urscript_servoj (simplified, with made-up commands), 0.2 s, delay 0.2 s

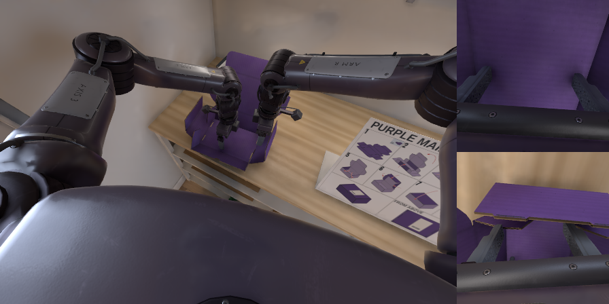R joints 100 8 -117 82 -66 12 74, 502 -12 96, 3 0 -100, -100 -2 -3, 80. L joints 88 25 -114 83 -65 1 50, 505 126 15, 0 0 -100, 99 -15 0, 110. Torso joints 739. Base. Camera 113 17 631, 45 12 -88, 26 -97 0
right: servoj([1.7518, 0.1367, -2.0367, 1.4347, -1.1479, 0.2117, 1.2874])
right: rq_move(69)
left: servoj([1.5285, 0.4299, -1.9902, 1.4408, -1.1352, 0.0136, 0.8685])
left: rq_move(0)
set_torso([0.739])
set_base([0.000, 0.000, 0.0000])

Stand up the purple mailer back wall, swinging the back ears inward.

right: servoj([1.7239, 0.1492, -2.0526, 1.4990, -1.1191, 0.1868, 1.2516])
right: rq_move(70)
left: servoj([1.5007, 0.4178, -2.0040, 1.4124, -1.1041, 0.0040, 0.8553])
set_torso([0.737])
